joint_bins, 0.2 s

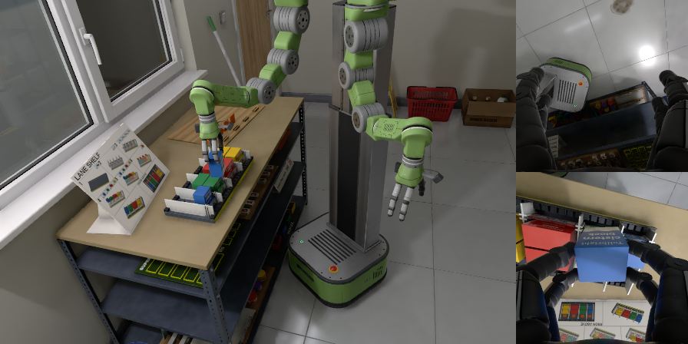R joints -15 26 26 63 115 154 79, 577 -65 212, 1 1 -100, 64 77 1, 52, tips 18 -34 146, 18 34 146, -18 34 146, -18 -34 146. L joints 68 -21 53 81 120 149 -114, 207 524 147, 1 0 -100, 97 26 1, 126, tips 18 74 147, 18 -74 147, -18 -74 147, -18 74 147. Torso joints 823. Base. Camera 1062 1097 957, -41 -72 -56, -83 55 -10

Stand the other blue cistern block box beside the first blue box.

128 127 130 128 127 129 126 76 128 128 128 128 128 128 128 128 128 128 128 128 128 126 129 129 128 129 127 255 128 128 128 128 128 128 128 128 128 128 128 128 128 156 152 116
